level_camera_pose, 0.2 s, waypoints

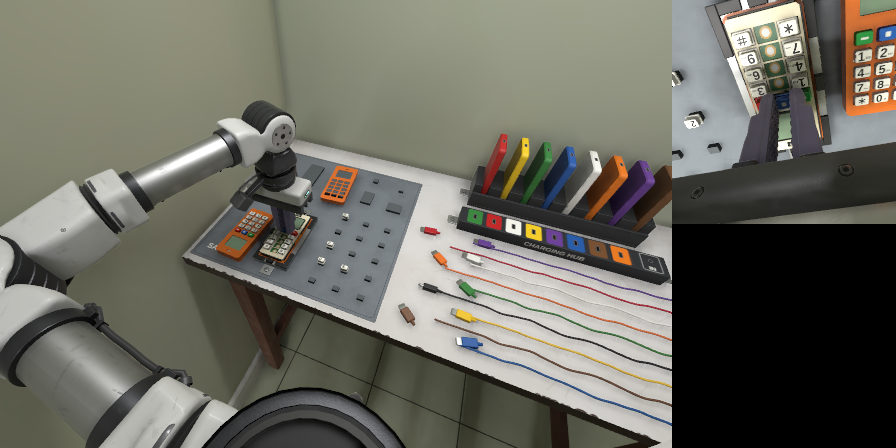R -104 473 431, 0 100 0, -92 0 38, 11. Base. Camera 513, 0 74 68, 100 0 0
R474618358500600500408500538011 B500500500

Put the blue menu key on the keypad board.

R474619358500600500408500538022
